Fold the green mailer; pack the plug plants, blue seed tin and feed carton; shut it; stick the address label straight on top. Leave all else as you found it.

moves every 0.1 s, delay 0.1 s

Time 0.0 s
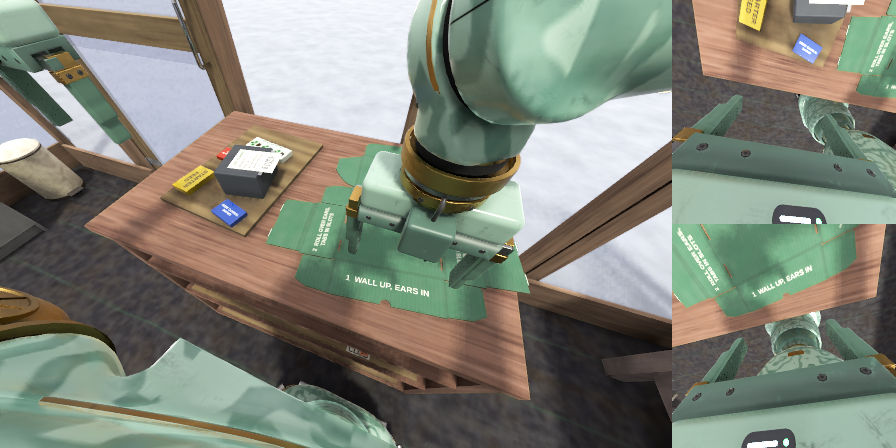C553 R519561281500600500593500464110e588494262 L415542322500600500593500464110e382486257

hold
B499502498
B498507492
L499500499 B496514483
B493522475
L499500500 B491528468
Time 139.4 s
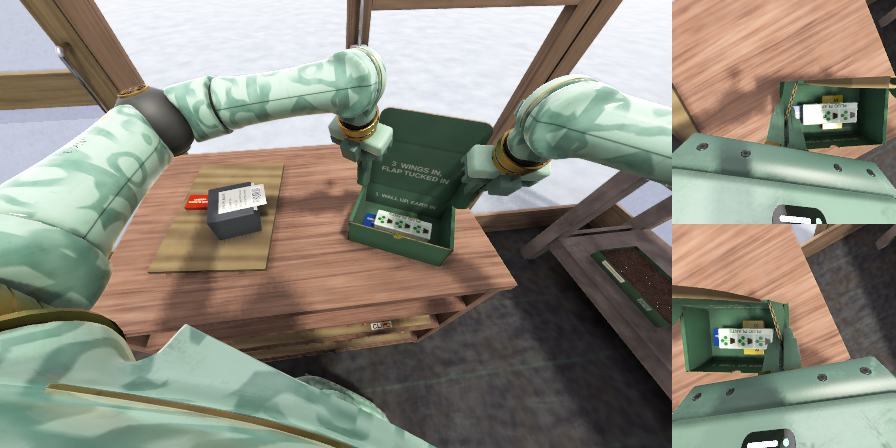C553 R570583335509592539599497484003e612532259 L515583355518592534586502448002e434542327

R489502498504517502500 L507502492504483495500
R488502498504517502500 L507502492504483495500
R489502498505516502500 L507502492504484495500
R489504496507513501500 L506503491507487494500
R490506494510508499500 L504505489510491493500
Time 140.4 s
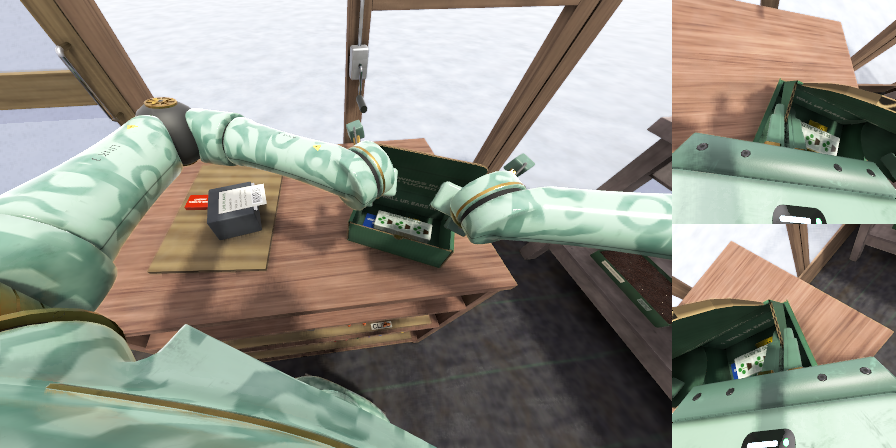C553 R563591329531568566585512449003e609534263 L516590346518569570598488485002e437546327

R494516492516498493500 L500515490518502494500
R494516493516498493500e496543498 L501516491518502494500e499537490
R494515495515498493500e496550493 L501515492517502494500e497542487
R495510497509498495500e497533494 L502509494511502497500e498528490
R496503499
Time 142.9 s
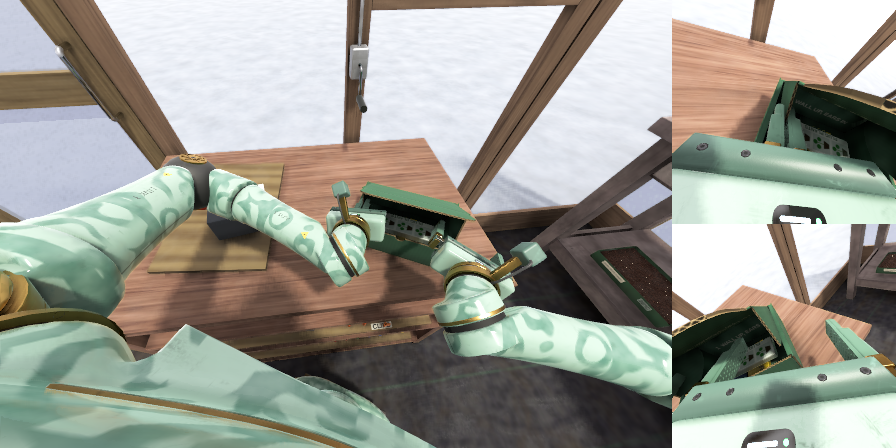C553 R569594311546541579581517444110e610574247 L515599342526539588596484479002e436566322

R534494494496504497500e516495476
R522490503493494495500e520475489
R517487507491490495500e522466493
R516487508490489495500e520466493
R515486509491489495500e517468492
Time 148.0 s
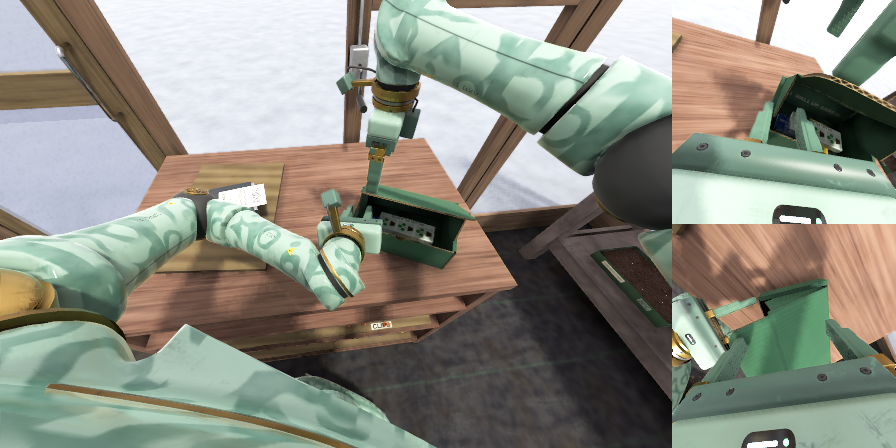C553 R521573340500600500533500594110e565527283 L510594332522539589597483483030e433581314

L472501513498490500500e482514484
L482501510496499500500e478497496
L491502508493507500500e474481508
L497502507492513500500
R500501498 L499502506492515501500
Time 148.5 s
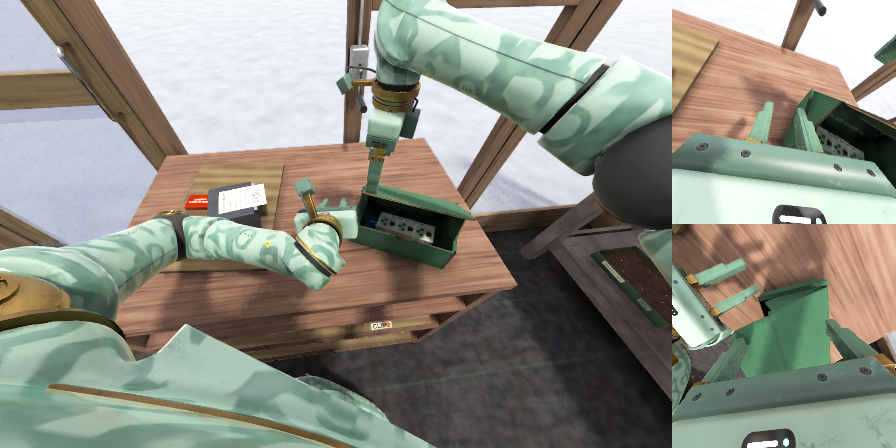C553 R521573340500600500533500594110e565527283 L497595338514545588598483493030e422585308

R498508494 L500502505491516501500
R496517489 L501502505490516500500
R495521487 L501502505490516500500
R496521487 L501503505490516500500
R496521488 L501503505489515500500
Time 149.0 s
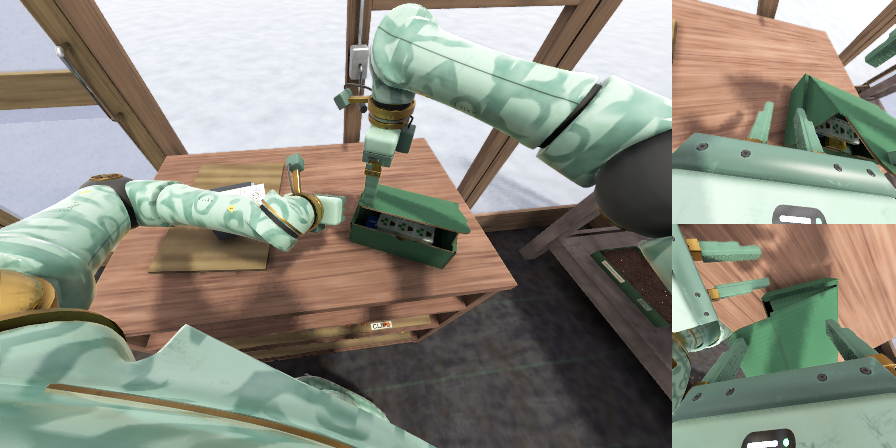C553 R520579336500600500533500594110e569531283 L497596341537559572593480468030e406567312

R496522489 L502503504489514500500
R497523491 L503503505488513499500
R497524492 L503504505487512499500
R497523493 L505504505486510499500
R498522494 L506505505485508500500
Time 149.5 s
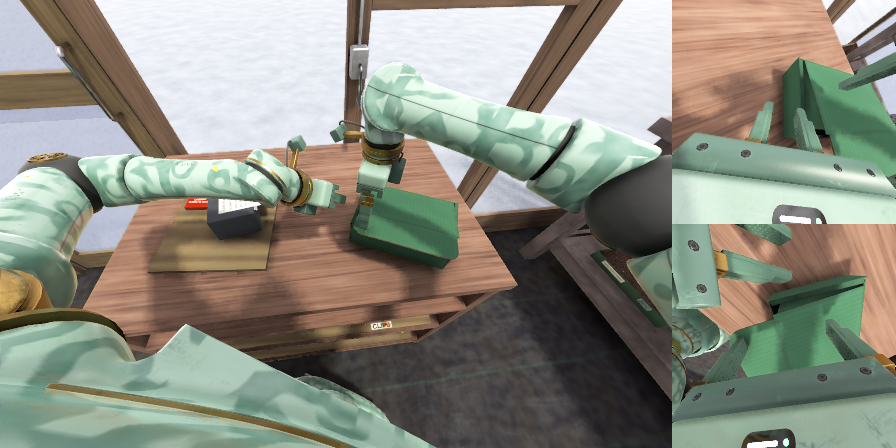C553 R518592331500600500534500594110e572538283 L499598344554571546582470451030e398557311

R499521496 L508506505484506500500
R499520497 L509506506483505500500
R499518498 L509507506482504500500
R500516499 L509507506482503500500
L510507505481503500500
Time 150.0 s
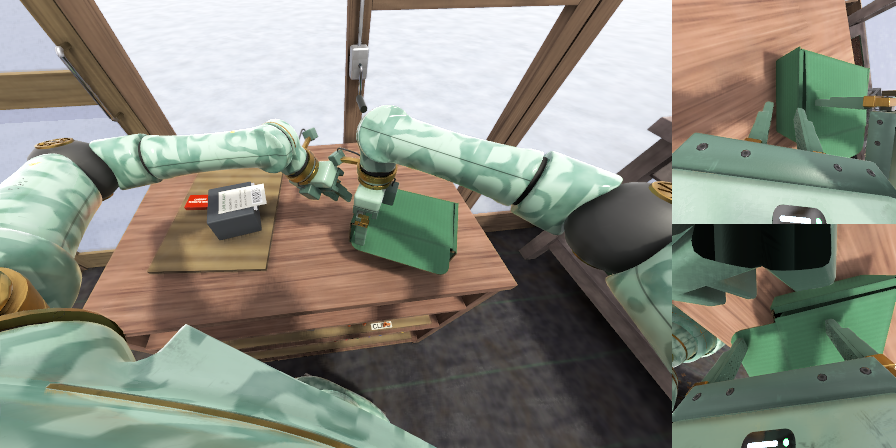C553 R517603329500600500533500594110e572545282 L503601348558579516576454454030e403555315

R500505499 L510505505483503500500
L506503503489502500500
L502501501
hold
hold
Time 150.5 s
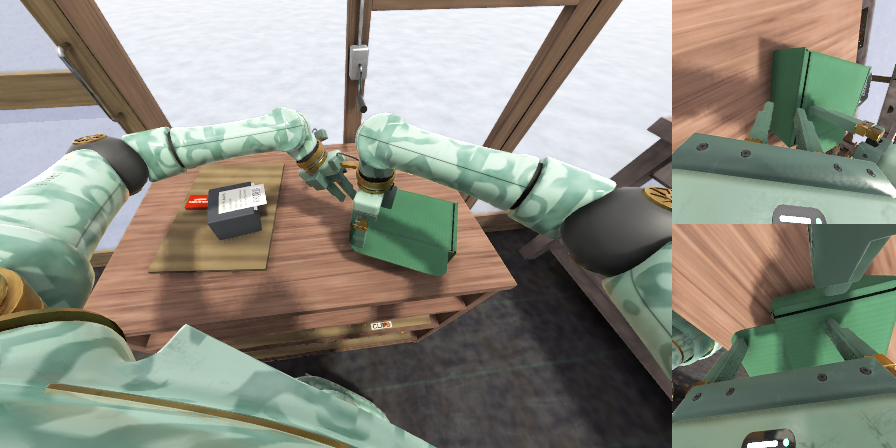C553 R517604329501600501533498594110e572546282 L507603350559580495574443464030e411556319

R506503497 L505503498
R511501494498499501500 L509507496500499500500
R510502494499499500500 L508510496
R505503497501500499500 L503510498
R502505500506501497500 L500506500
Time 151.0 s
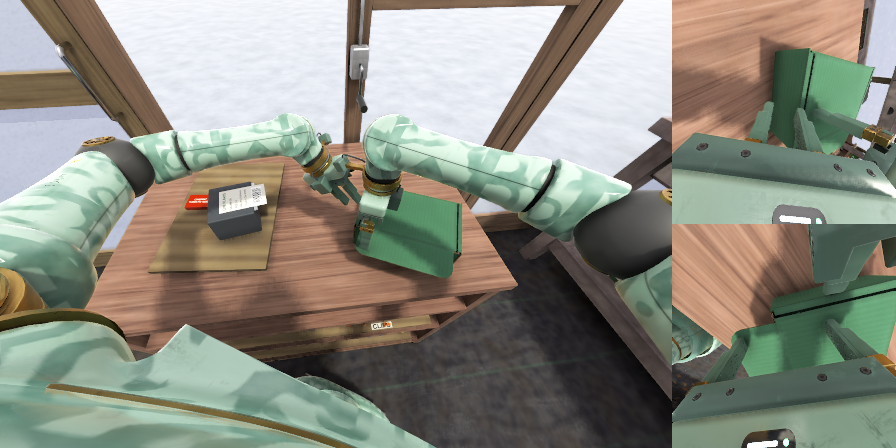C553 R520604328500600502532498595110e575546281 L509606349559580495574443464030e412557319

R502508501512501495500 L500502500
R502509501515501495500
R502509502516500494500
R503510503517500493500
R502511503517500494500
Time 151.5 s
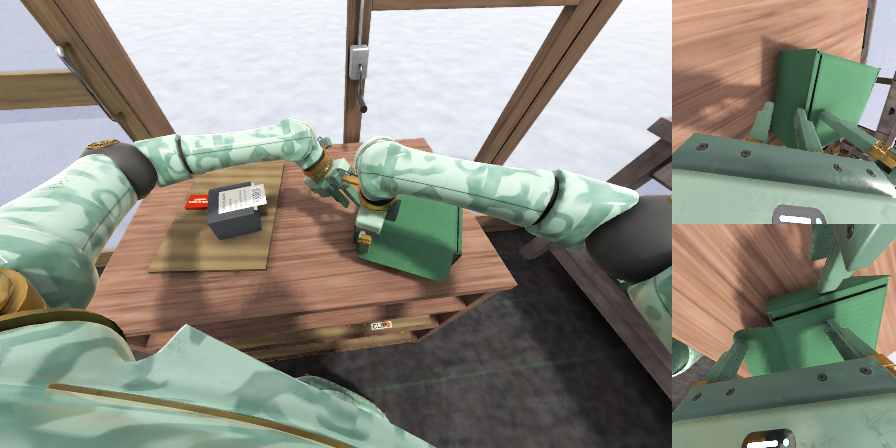C553 R520607329508597523532475591110e578547280 L510608349559580495574443464030e413558319

R502510501513499496500
R500508498508499497500
R498507490500500499500
R495506481495500501500
R495506483494500501500
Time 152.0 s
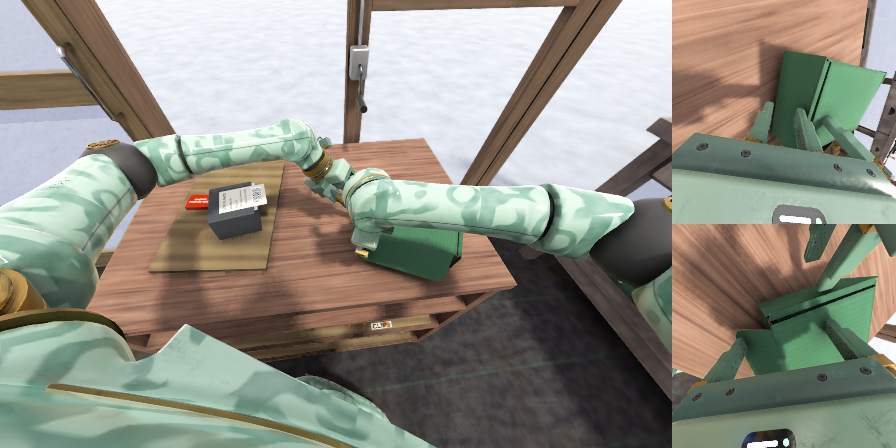C553 R520608328514590542530456585110e579547280 L510608349559580495574443464030e413558319

R498505492
R501502503499500500500
R503499509502500499500
R505492513506500498500
R506488515509500497500
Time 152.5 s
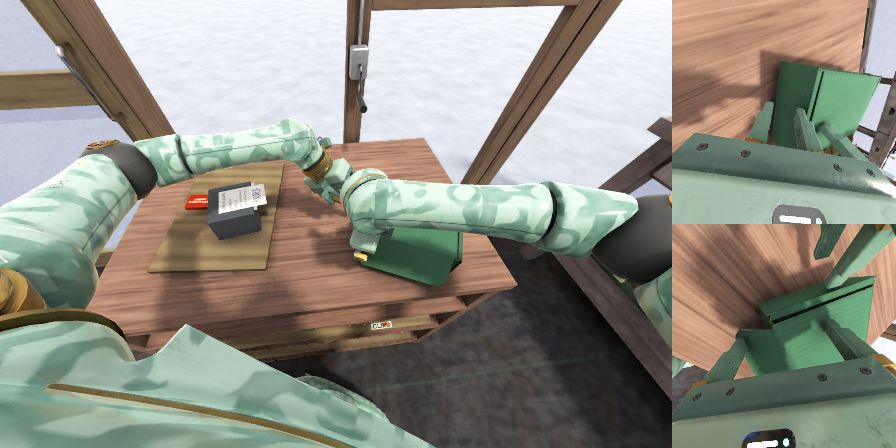C553 R519607326514591539530458586110e579546280 L509608349559580495574443464030e413558319

R507486517505500498500
R507485518498500500500
R508484519491500503500
R507486519487500505500
R506492518486500505500
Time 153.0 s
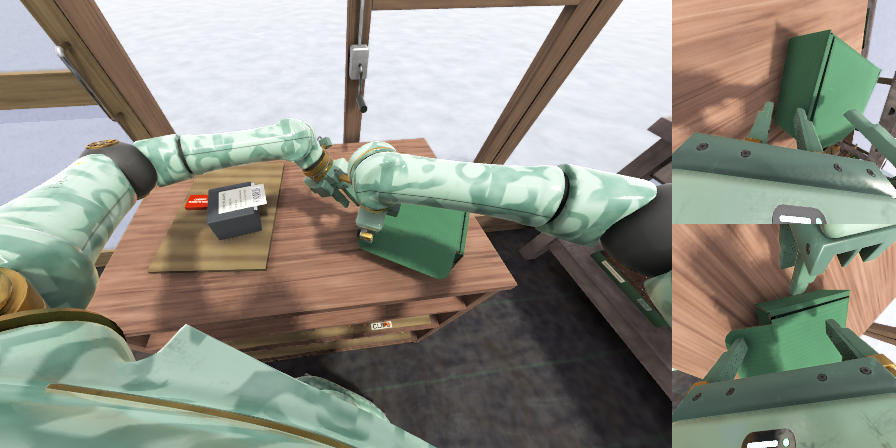C553 R523600334514591539529458586110e579543281 L509608349559580495574443464030e413558319

R505498516487500505500
R505503514490500504500
R504504512493500503500
R503502507496500501500
hold
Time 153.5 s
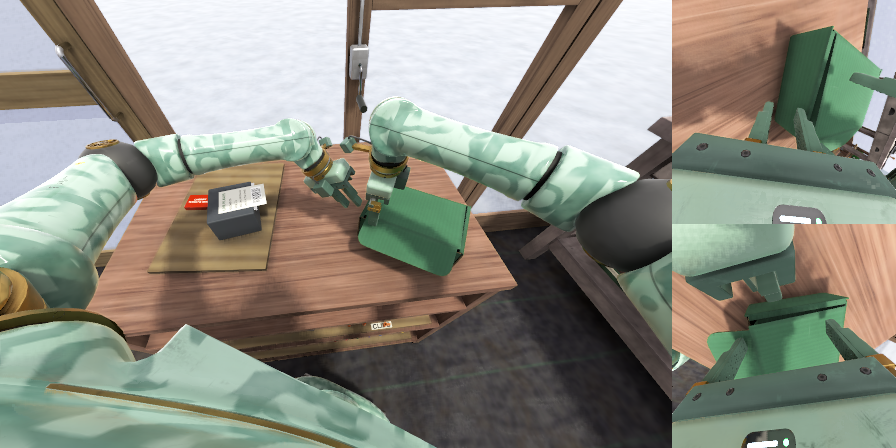C553 R525599343506598518532481593110e573543282 L509608349559580495574443464030e413558319

R500500500501500500500
hold
R502500499501501500500
R509501497500506500500
R515501495500511500500
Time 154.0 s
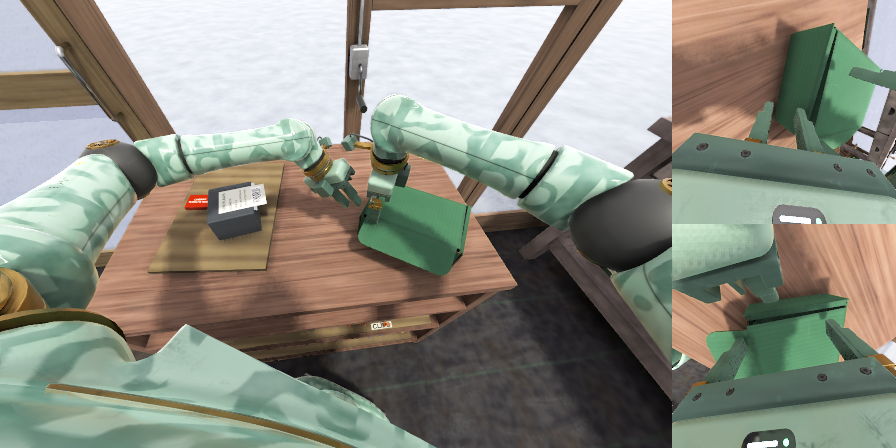C553 R526599343506598517532482593110e573544282 L509608349559580495574443464030e413558319

R512500496500508500500
R505500498500503499500
hold
hold
R500500500501499500500
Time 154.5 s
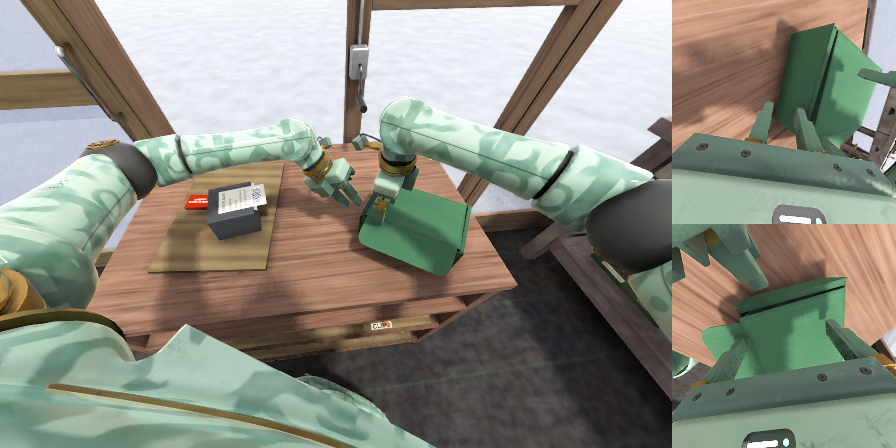C553 R530600342508598516542482589110e576543281 L509608349559580495574443464030e413558319

R501500499
hold
hold
hold
L502492503500504500500
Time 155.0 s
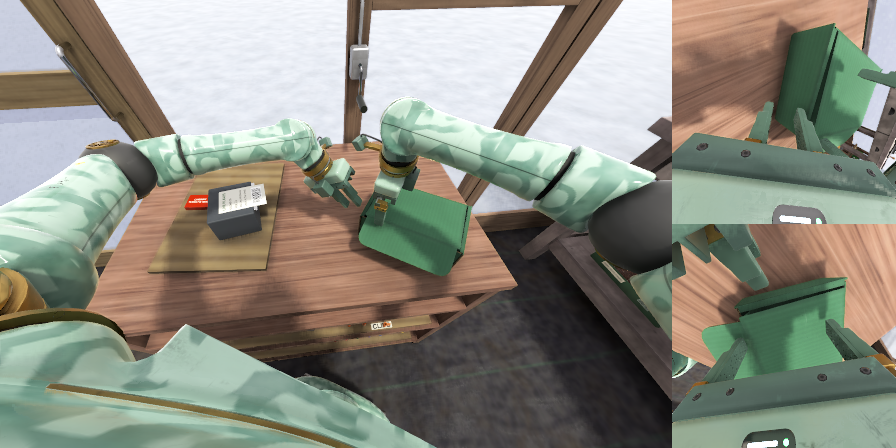C553 R530600342508598517542482589110e577543281 L509608349559580495574443464030e413558319

L506485506500508500500
L510486507500508500500
L512491507500505500500
R500500500 L515495507500503500500
L517499506e518497506
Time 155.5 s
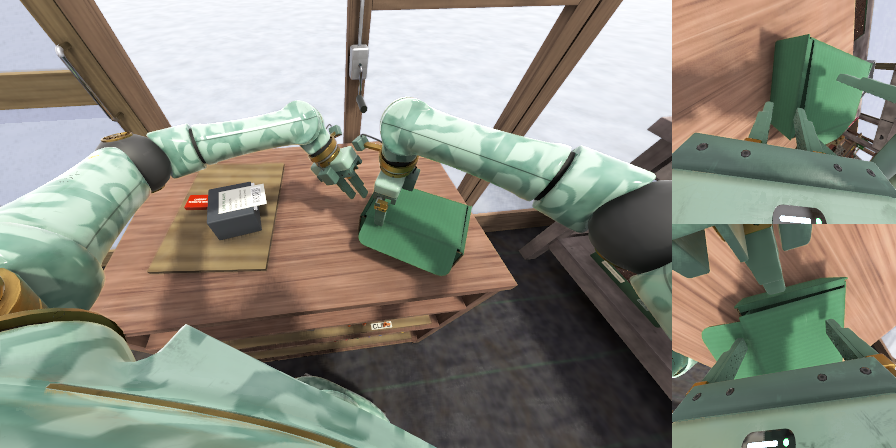C553 R530600342508598517542482589110e577543281 L514603352559580489570443457030e419557322

L511505504
L504510501
L500513499
L500512499
L500508500
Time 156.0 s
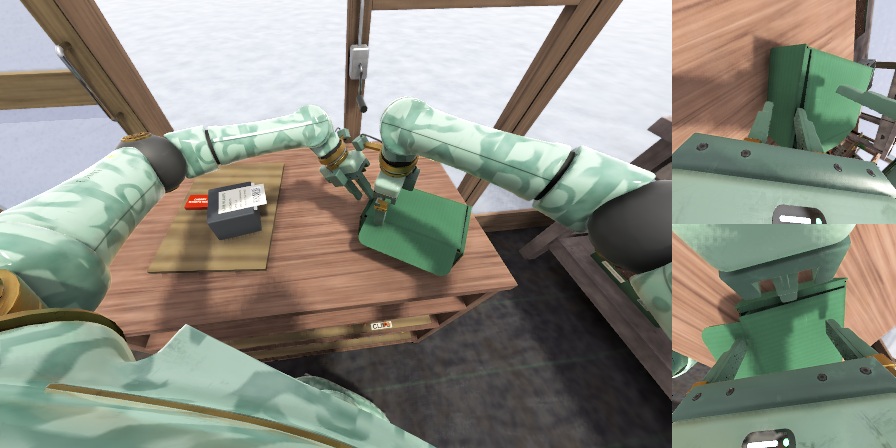C553 R530600342508598517542482589110e577543281 L518606354559580488569442456031e424558323

L500508500
hold
L500508500501500502500
hold
R500501499
R496503491 L499510500
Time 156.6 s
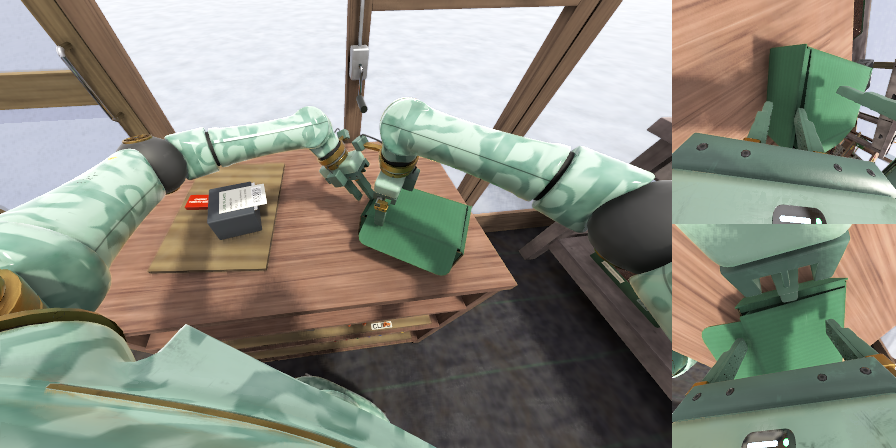C553 R530600342508598517542481589110e577543282 L518606354560579488569442456032e424558323

R492506481 L499511500
R490508477500501500500
R490510476 L500512500
R489511477499500501500
R490510479
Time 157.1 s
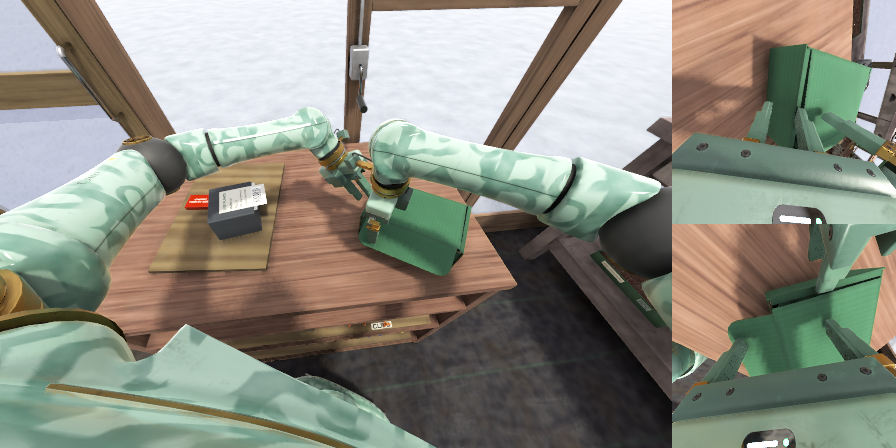C553 R526604331508598517542481589110e580544281 L518607354561579488568441456033e424559323

R493508485501500499500
R497506493504500497500
R499507499508500495500
R501508502511500495500
R501505503508500497500
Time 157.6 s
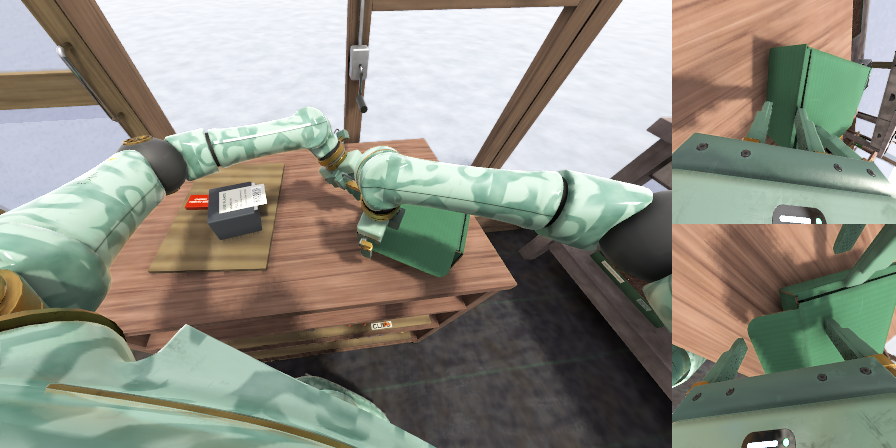C553 R523608326513596526541471586110e580545281 L518607354561579488568441456033e424559323

hold
hold
hold
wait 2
R502501502
hold
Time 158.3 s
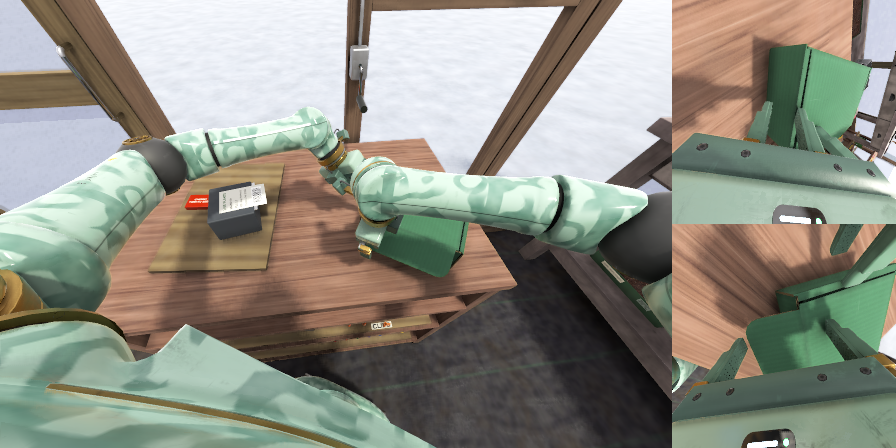C553 R523608327515594531540466585110e580545281 L518607354561579488568441456033e424559323

R501502502
hold
hold
R503504507497500502500
R505506512495500502500
R507504514502500498500
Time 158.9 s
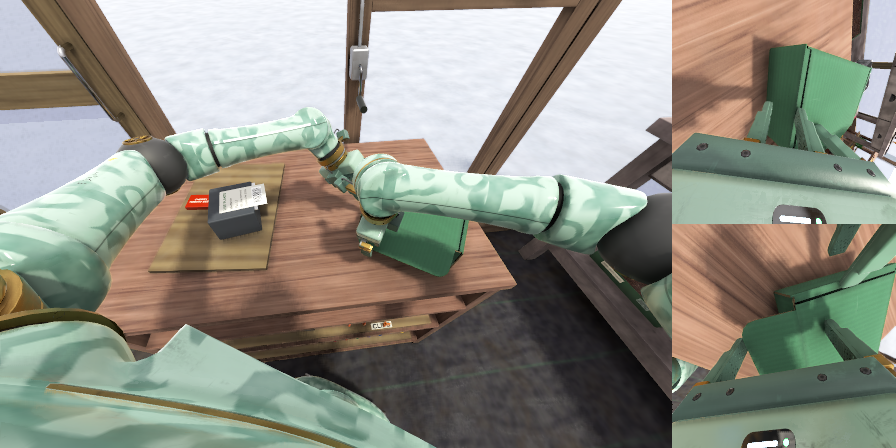C553 R524608328514595529541468585108e580546281 L518607355561579489568441456032e424559324

R507498514511500495500
R507491514513500494500
R507486515510500495500
R508484518504500498500
R510484520498500501500
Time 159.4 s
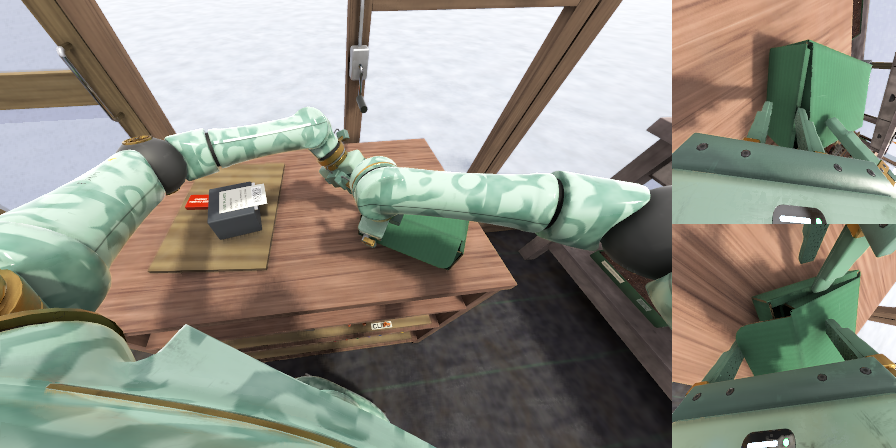C553 R527604334521588543538452579110e580544281 L518606354561579488568441456033e424559323

R510485522492500504500
R510486521488500506500
R510492520487500507500
R509499520488501507500
R508503517490501506500
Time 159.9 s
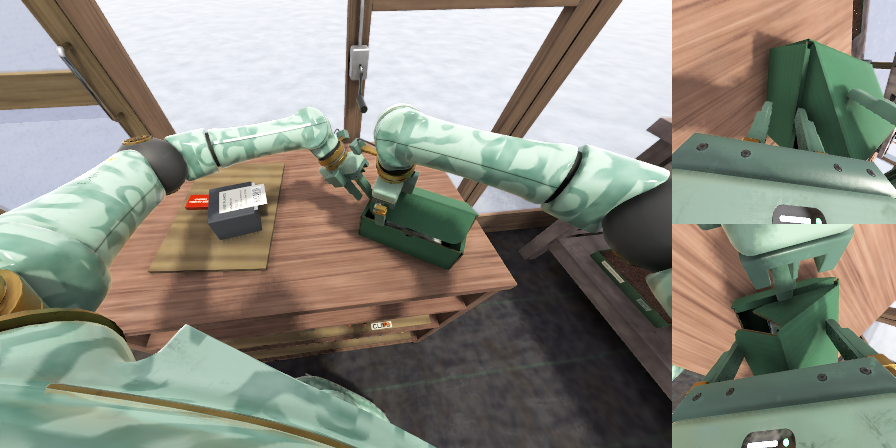C553 R532598343513596525541472586110e579541281 L518607354561579488568441456033e424559323

R506504514493500504500
R504504509496500502500
hold
hold
R501500502501500500500
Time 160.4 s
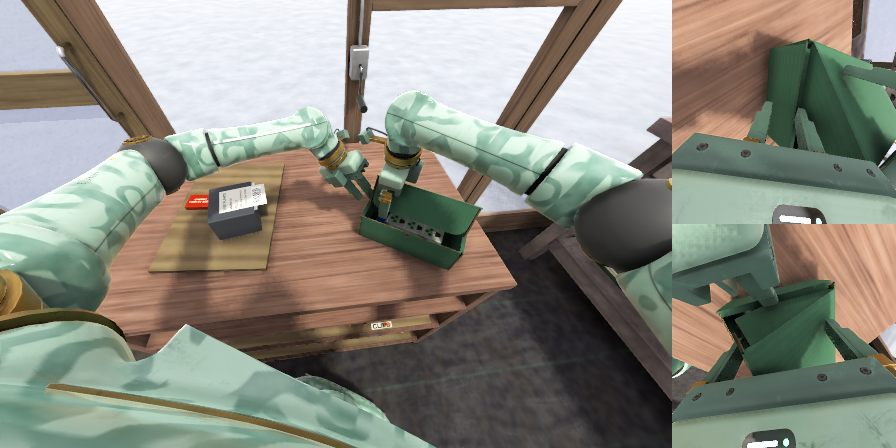C553 R533600348508598516543482589110e574543283 L518606354561579488568441456033e424559323

R500500501
R500503499497500501500
R499505497494500503500
R499507497492500504500
R499510496491500505500
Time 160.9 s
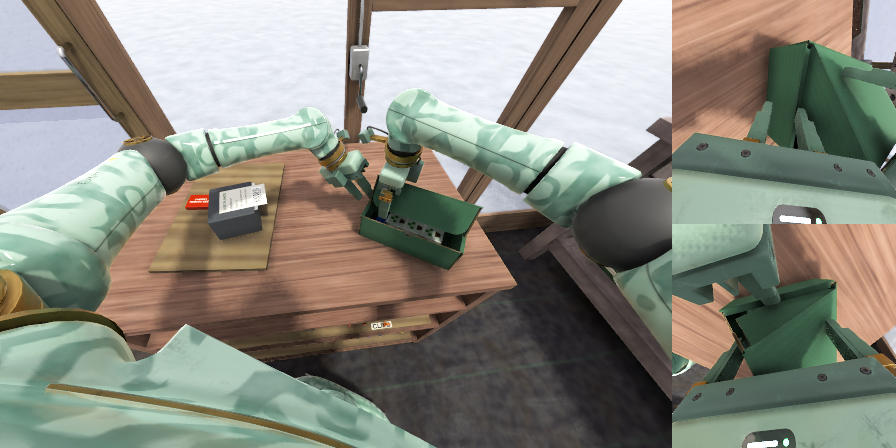C553 R533599347506599512543486589110e573543283 L518607354561579488568441456033e424559324

R498513496489500505500
R498516495488500506500
R498517493488499506500
R497517492488499505500
R496512491490500504500
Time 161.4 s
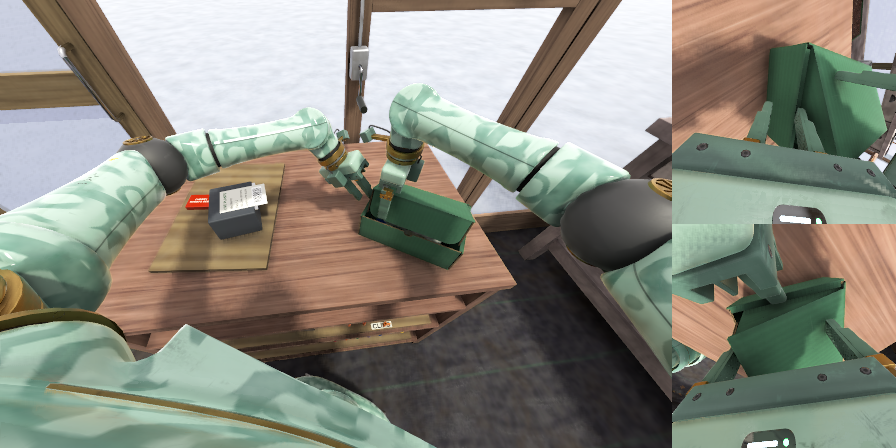C553 R532601346502600503543496590110e571544284 L518607355561579489568441456033e424559324

R495507488492500504500
R496504490
hold
hold
hold
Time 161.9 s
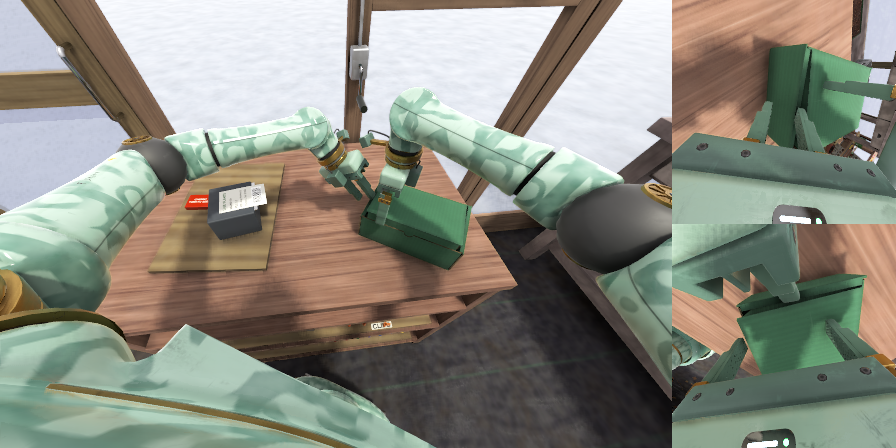C553 R531602342499600497543503590110e571545283 L518606354561579488568441456033e424559323

R499486497 L499507500501500503495
R499470496 L498502500
R505465499500500500500 L492492504
R513471502502500499500 L485480508501499503500
R527481506505500497500 L481471513501499504500
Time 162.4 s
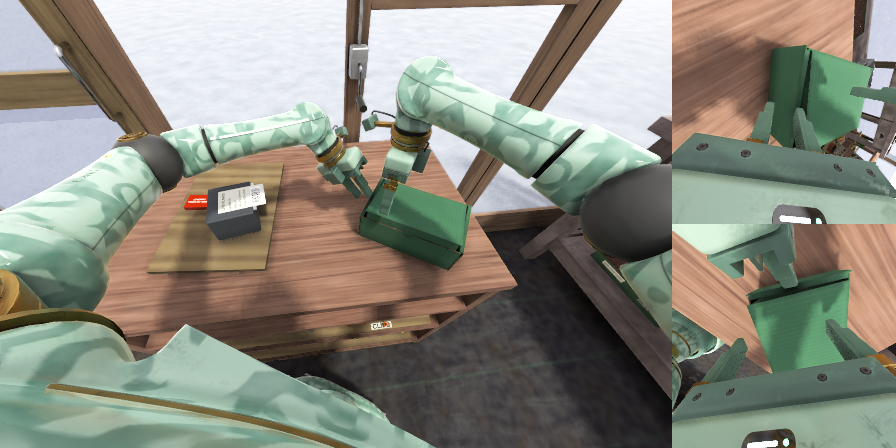C553 R532591341499600497543503590110e572540282 L516604355559580488569443456028e423557323

R538492508507501496500 L479469518501499505500
R531505507506501497500 L478469523501499506500
R517515503504500498500 L477469526501499508500
R506521499 L475468527501499508500
R501525497 L475468527501499508500
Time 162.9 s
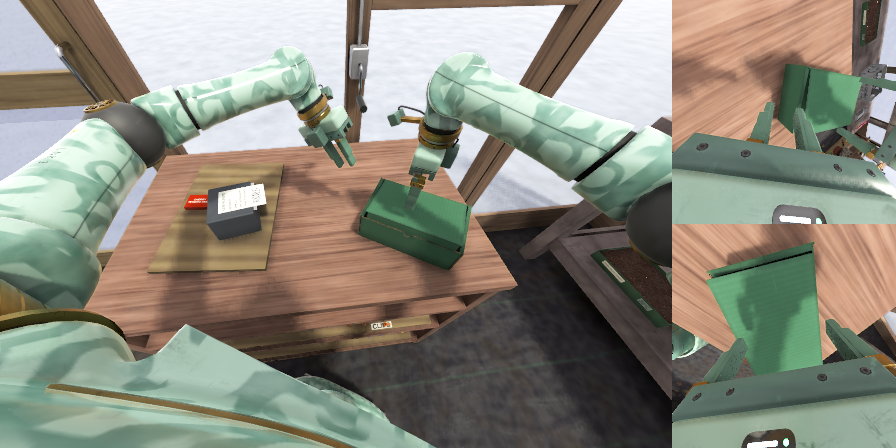C553 R546591344503600506543493590110e582539280 L504587366550586491576451457028e421546325

R499526496 L476468526501499508500
R498525496 L476468526501499508500
R498521498 L476468526502499508500
R499517499 L477470524502499508500
R499511499 L486481515501500505500
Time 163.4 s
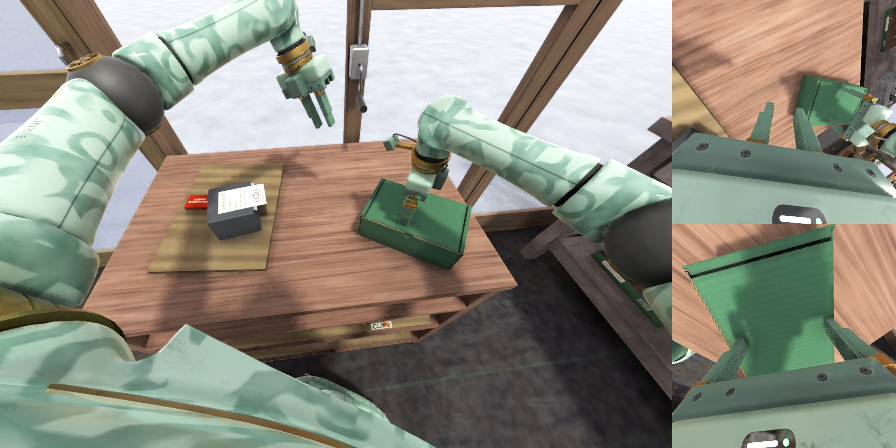C553 R545604343504600506543493590110e583547279 L490569380538592493582463457028e427534327

R500507499 L495494505500500502500
hold
R500507499
hold
hold
hold
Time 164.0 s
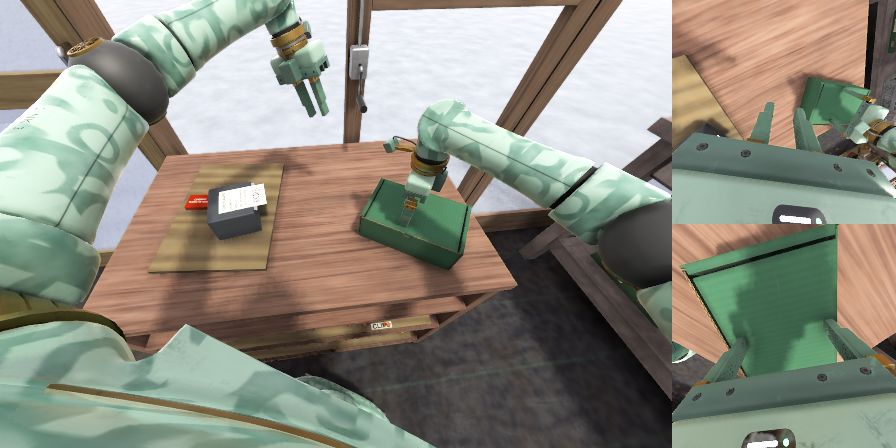C553 R545604343502600505543495590109e582548279 L488567383535593493583466457028e431530327

hold
L501500501
hold
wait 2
R500491500502500499460
R499477500502500499460
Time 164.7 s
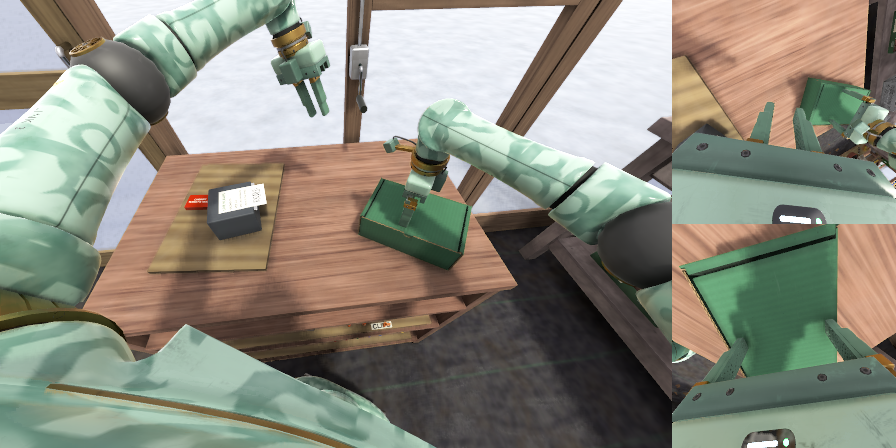C553 R545604343502600505543495590109e582548279 L488567383535593493584466457028e431530327

R494471501502502502460
R486477500501505505460
R477489502500508509461 L500500499
R469498503500511513500
R464503503500512514500
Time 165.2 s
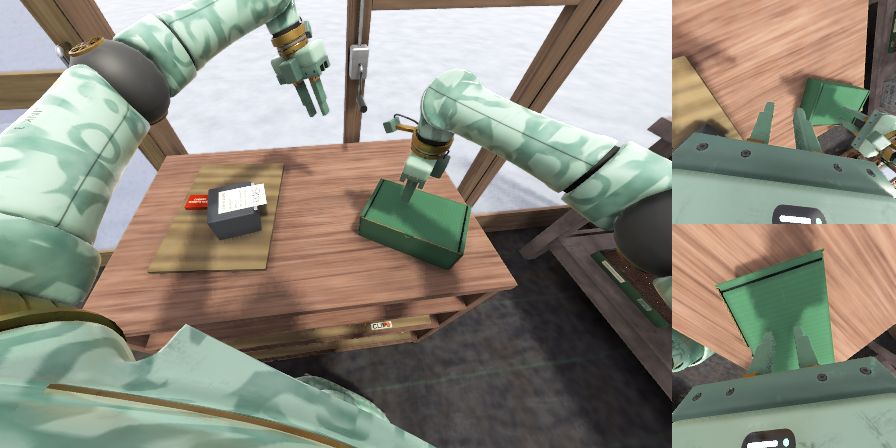C553 R540594344496600506550497587028e581543280 L488567383535593493583466457028e431530327

R464503503500512514500
R464502504500512515500
R464502504501512515500
R464503504501512515500e495510500
R464502504500512515500
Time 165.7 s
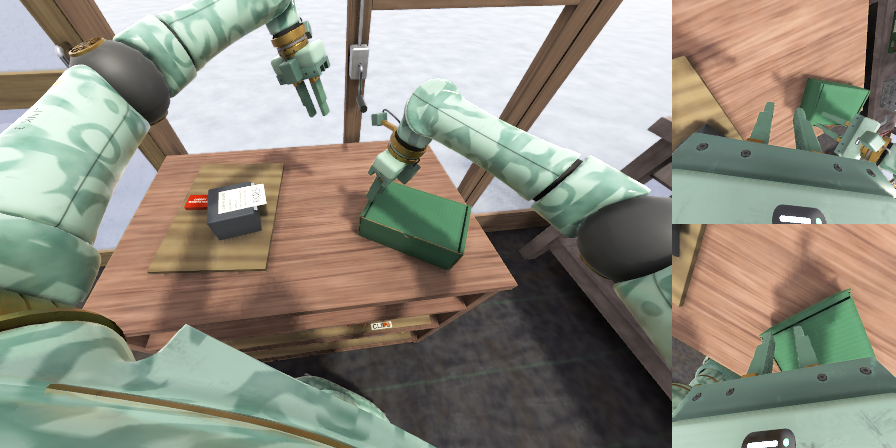C553 R520596346471595510567513573028e577548281 L488567383535593493584466457028e431530327

R465502504500512515500
R465502504500512515500
R465502504501512515500
R465501504501512515500
R465501504500512515500
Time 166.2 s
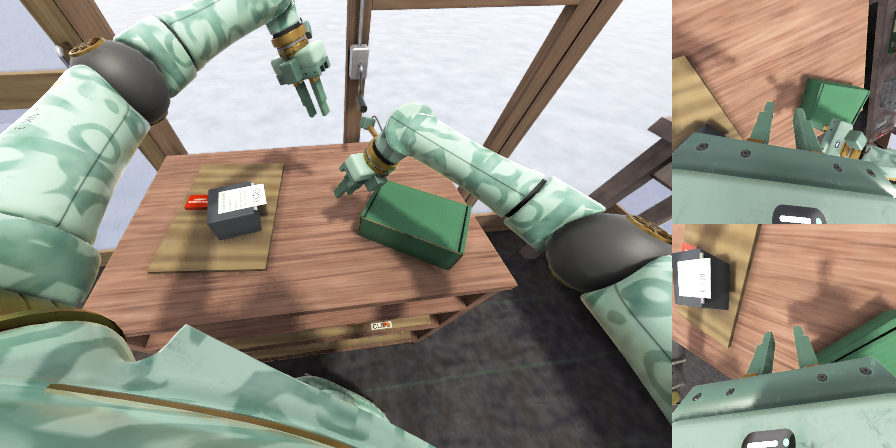C553 R501597348449584519575533557028e573555280 L488567383535593493584466457028e431530327

R466501505500513515500
R466501505501513515500
R466501505501512515500
R466500505500512514500
R467500505500512514500
